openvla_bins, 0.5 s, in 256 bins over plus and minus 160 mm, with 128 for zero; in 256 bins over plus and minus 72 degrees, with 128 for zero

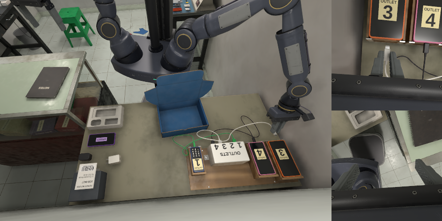R -436 -318 547, 4 50 87, -97 -20 15, 110. L 507 91 683, 6 81 59, -100 7 -1, 11. Base. Camera 742, -4 -50 -87

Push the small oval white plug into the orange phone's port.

128 128 128 128 128 128 255 131 139 140 128 128 128 0 128 128 128
